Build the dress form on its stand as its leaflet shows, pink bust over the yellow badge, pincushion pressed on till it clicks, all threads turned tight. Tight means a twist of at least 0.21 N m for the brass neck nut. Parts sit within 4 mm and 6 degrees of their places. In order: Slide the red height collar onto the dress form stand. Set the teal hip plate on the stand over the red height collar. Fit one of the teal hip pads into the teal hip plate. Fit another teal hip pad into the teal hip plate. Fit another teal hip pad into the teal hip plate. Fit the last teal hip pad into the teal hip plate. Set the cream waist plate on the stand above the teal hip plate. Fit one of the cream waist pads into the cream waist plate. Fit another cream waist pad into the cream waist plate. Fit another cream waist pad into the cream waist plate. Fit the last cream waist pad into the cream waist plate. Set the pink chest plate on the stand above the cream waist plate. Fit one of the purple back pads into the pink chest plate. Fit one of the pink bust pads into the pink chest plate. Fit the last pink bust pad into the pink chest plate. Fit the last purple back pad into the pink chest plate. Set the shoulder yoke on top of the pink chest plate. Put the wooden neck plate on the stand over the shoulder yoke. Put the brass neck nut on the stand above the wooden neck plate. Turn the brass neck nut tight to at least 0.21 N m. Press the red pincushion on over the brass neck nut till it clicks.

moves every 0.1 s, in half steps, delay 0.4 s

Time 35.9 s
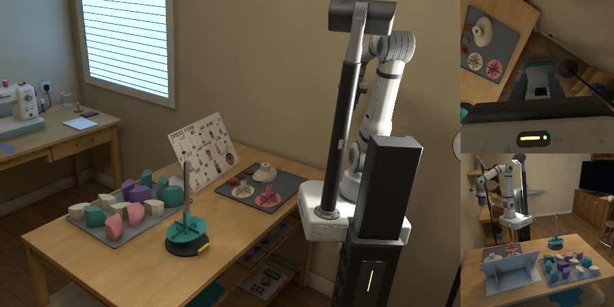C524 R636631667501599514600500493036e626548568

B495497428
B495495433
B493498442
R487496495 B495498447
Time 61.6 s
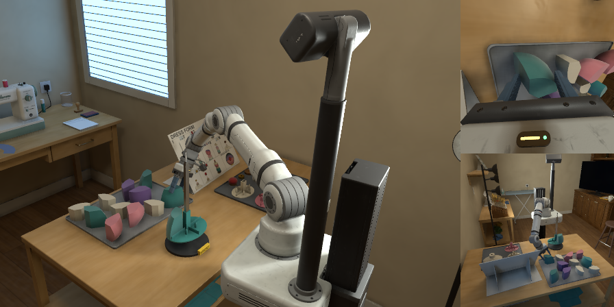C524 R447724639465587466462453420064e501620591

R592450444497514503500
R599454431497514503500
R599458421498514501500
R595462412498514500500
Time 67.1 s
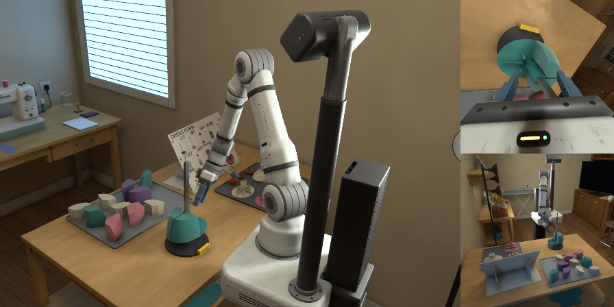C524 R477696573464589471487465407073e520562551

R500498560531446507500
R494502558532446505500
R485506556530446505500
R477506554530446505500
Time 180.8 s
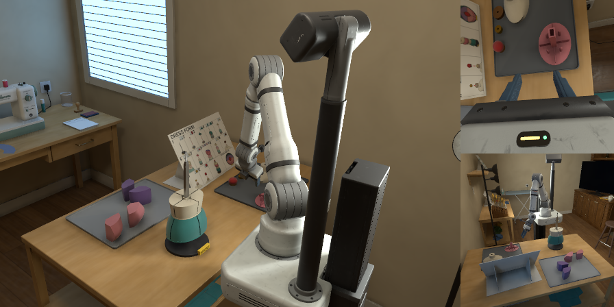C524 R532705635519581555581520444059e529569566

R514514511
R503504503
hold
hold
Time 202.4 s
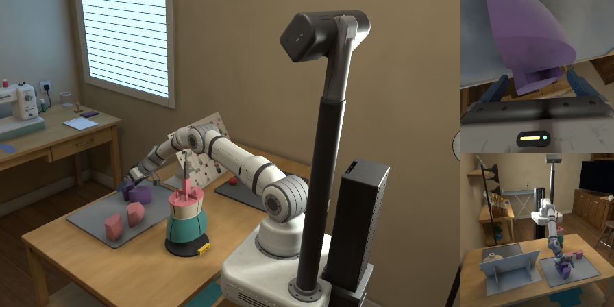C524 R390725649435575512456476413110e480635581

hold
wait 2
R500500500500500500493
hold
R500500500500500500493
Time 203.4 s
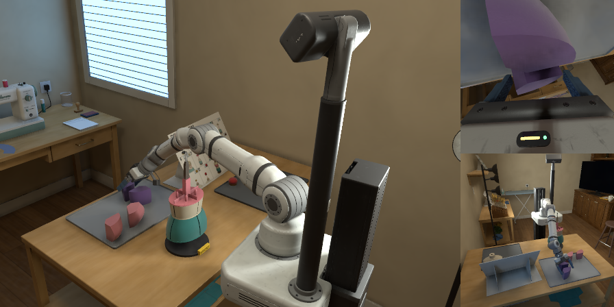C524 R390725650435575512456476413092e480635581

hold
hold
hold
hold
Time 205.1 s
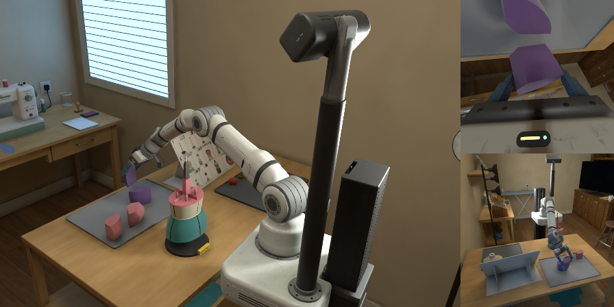C524 R398701644435576501475480405088e488611579

R595550438492448506500
R566570456493464504500
R537580476495480503500
R514574491
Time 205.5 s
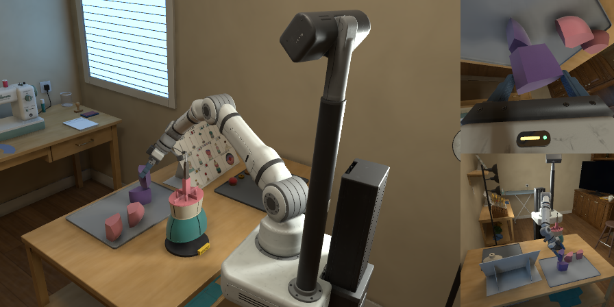C524 R416701633442578477511480403088e494606581

R505554497
R502528499
hold
hold
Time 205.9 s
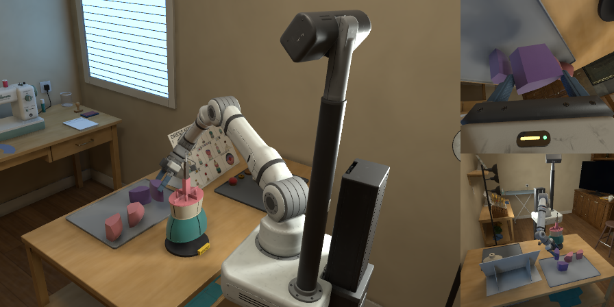C524 R430713624448575459537476410088e497611585

hold
R500508500
R500518500500498500500
R500524500
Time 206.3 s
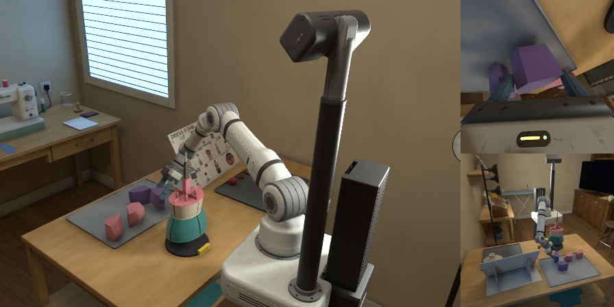C524 R430720624448575459537476410088e496616587

R500522502
R500514500
hold
hold
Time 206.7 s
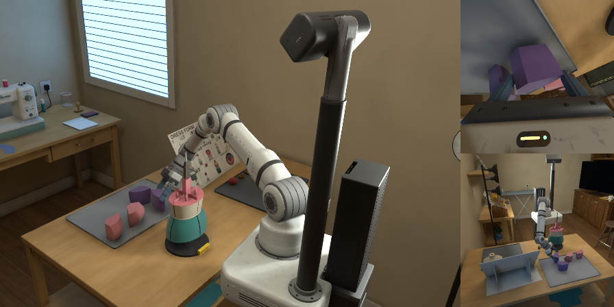C524 R430723624449575458538476411088e496618587

hold
hold
R500500500500500500522
hold
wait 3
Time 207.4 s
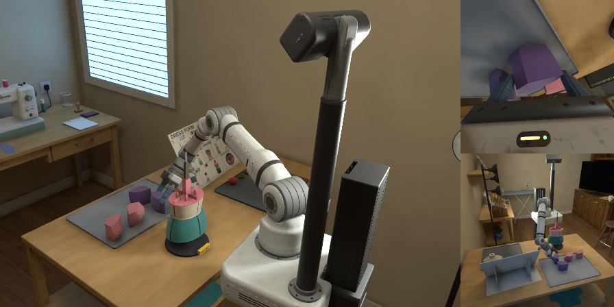C524 R430725624449575458538476411088e496620588

hold
hold
hold
R505490503
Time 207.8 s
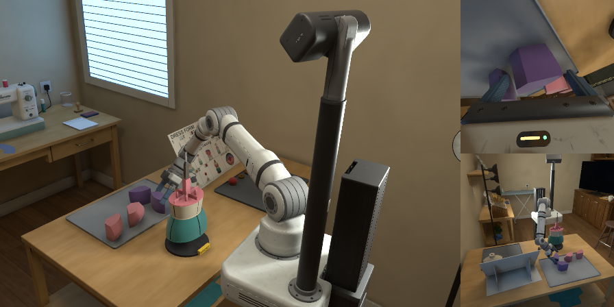C524 R430725624449575458538476411110e496620588

R516476512
R524458518502496499500
R530446520507490498500
R522442509515482495500
R509442496525470491500
R499440487531460489500
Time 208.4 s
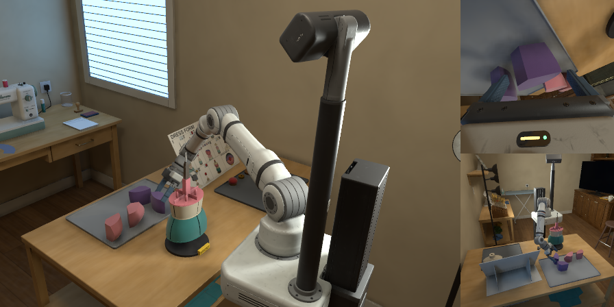C524 R432722626449575458538477411110e497619588

R495436485536456488500
R499436487538454488500
R500436490538454488500
R502446492538454487500
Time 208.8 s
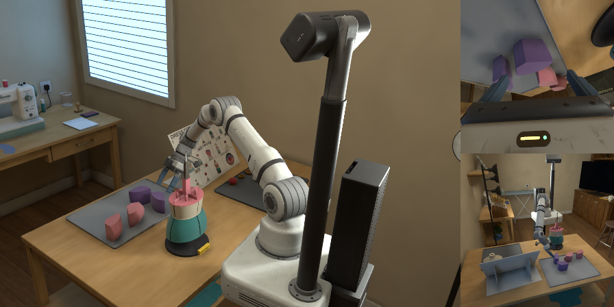C524 R436711627458582461551486415110e498610585

R505458497540454487500
R508472500540454487500
R508484502538454487500
R507496506538454487500
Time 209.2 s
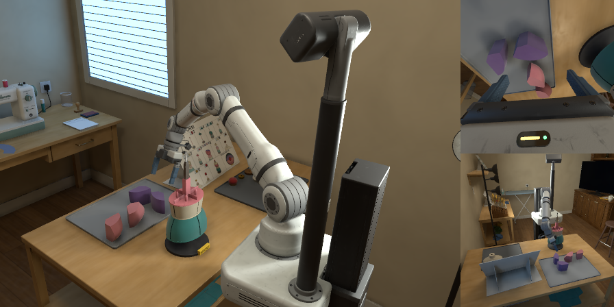C524 R435698624476594474575501434110e496597576

R504508507538454487500
R501518504536452488500
R498528500535450492500
R495534495532448493500
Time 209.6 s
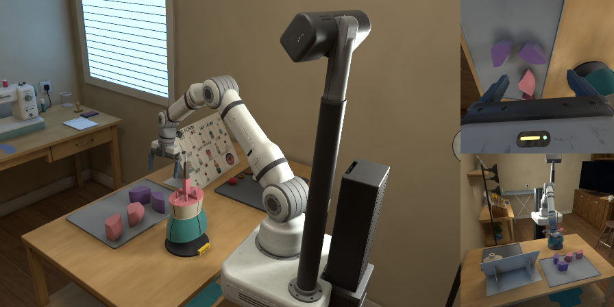C524 R437693625491600498594508467110e493586565

R490534489530446495500
R484534488526450496500
R481536485519456496500
R482540490513466497500
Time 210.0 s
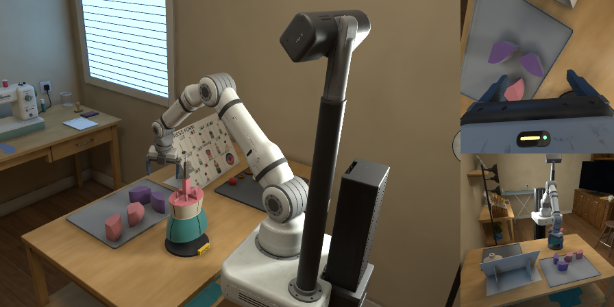C524 R437697625494598518600506498110e491584561

R488540499508480500500
R493532504504492501500
R497516503
hold
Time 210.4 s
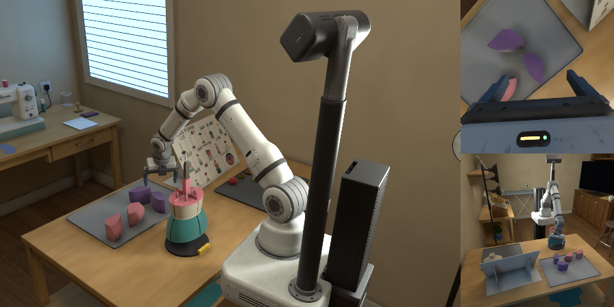C524 R433704623489594531595500532110e489584559

R502500500500500500500
hold
hold
R497514505500500500462
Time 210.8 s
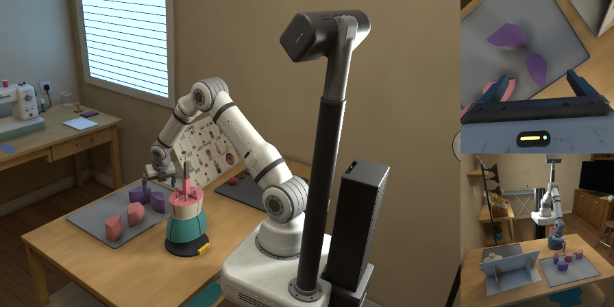C524 R432710623487594533592499538110e486588560

R495530511
R494546515500498500500
R494550517
R494544515
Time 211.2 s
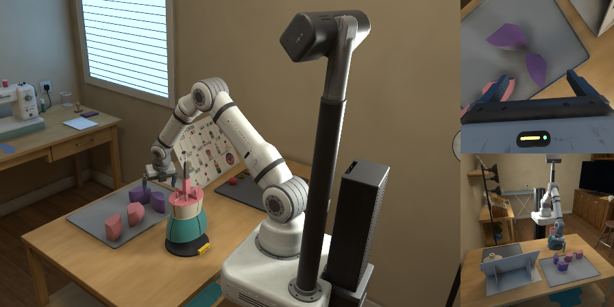C524 R432710623487594533592499538110e486588560

R497536514
R498520508
hold
hold
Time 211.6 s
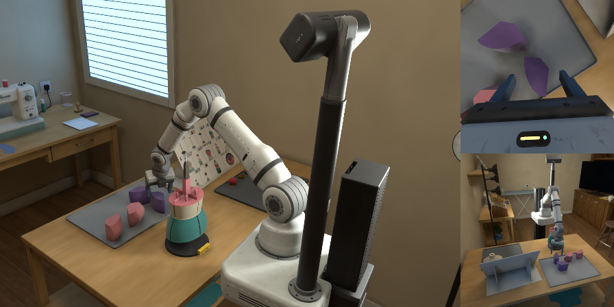C524 R431719626487594533592499539078e483594563

hold
hold
R500500500500500500493
hold
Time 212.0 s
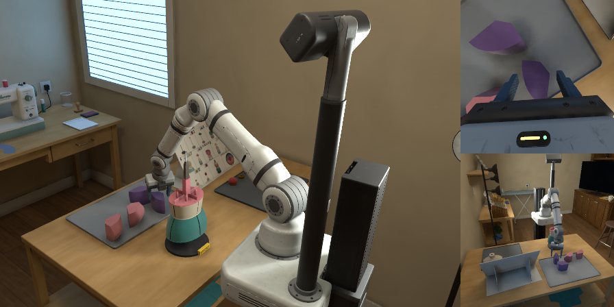C524 R430723628487594533592499539072e482598566

hold
R500500500500500500493
hold
R500500498500500500493
hold
R500498500500500500493
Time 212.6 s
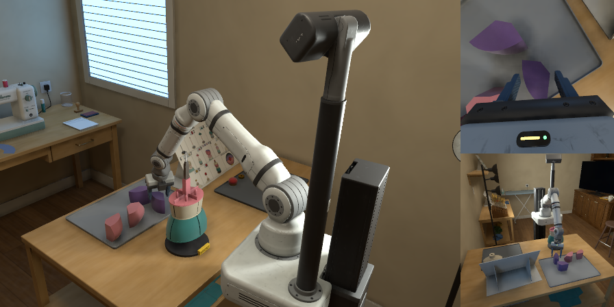C524 R430723628487594533592499539065e482598566

hold
hold
hold
R500500498500500500493
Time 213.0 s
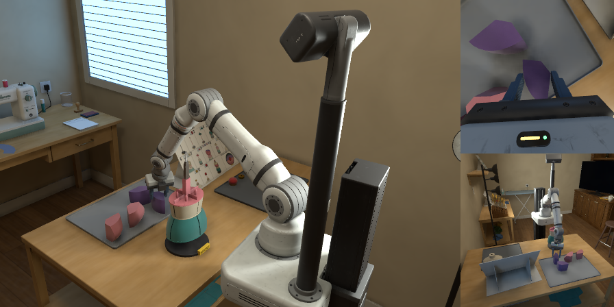C524 R430723628487594533592499539050e482598566

R500500500500500500504
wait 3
R500488498
R500470498
R500444490500504500500
R499420469498512500500
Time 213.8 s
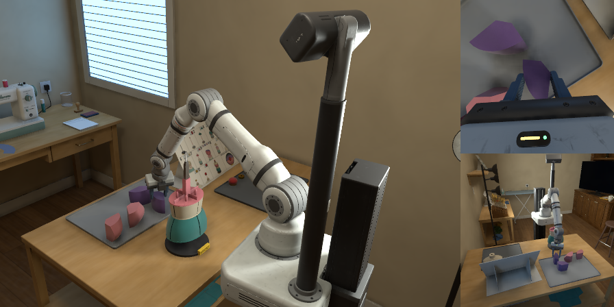C524 R430723628487594533592499539049e482599566

R499406444494522499500
R500400424494530499500
R504402413494536499500
R510404408494538499500
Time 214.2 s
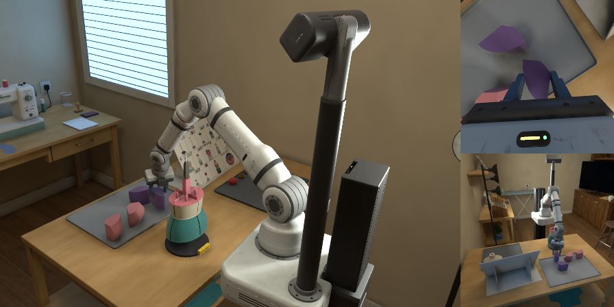C524 R430715627487594533593500537049e483595564

R518404408497538497500
R524406407499538498500
R533408405499540498500
R539410406500540498500
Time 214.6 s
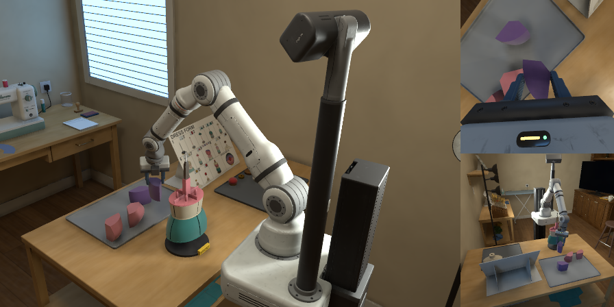C524 R430696611494595532599500517049e487580551

R547412408502540499500
R551414407505540497500
R558432411505536497500
R563460418504528499500
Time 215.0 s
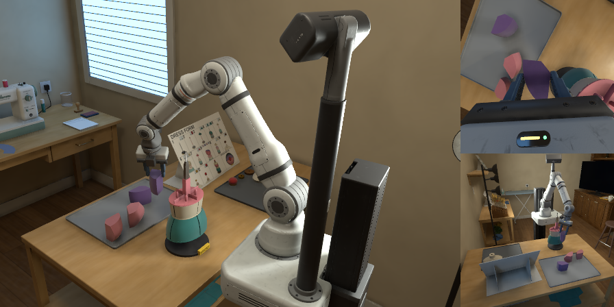C524 R437675590504595531599500487049e498564533

R559488436502518499500
R548504456500510498500
R529510474
hold
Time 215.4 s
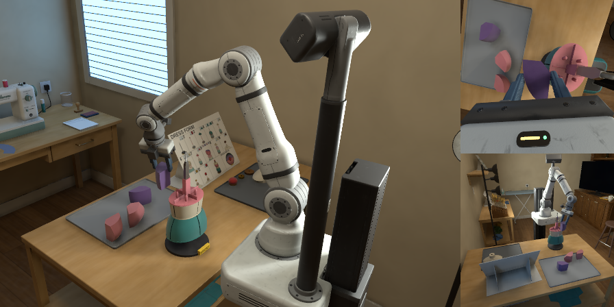C524 R446662575512594533594500465049e507557523

R503502497
hold
hold
R508508502
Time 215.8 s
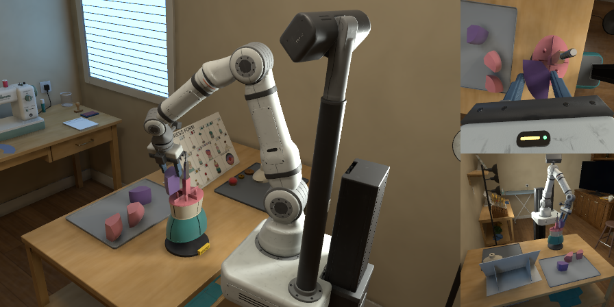C524 R454662566514593533591500459049e515553518

R512518503
R512526503
R504528501
R500528500
R500526500
